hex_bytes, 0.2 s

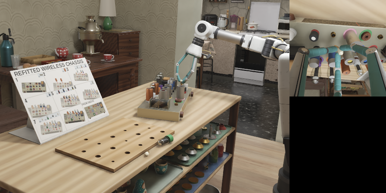R 212 415 1761, -33 94 -5, -59 -25 -77, 8, tips 0 -8 198, 11 6 198, -10 6 198. Base. Camera 548, 1 28 96, 100 -3 0

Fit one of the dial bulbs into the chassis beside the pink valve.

81279F84D61586994CFFF8008008008008008008007FD7F4800800800
